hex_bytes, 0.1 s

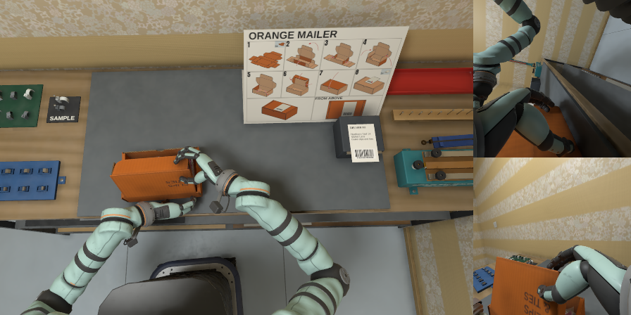R -141 827 207, -84 54 -5, -23 -27 94, 36, tips 13 20 104, 18 63 105, 4 74 105. L -165 968 151, 16 85 50, -98 18 2, 64, tips 13 -1 104, 18 -77 105, 3 -77 105. Base. Camera 1808, 0 96 28, 100 0 0

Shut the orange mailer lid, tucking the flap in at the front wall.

7C484481A87481F8B9921800800800800800800800800800800800800800800800367800800800800800800800800800800800800
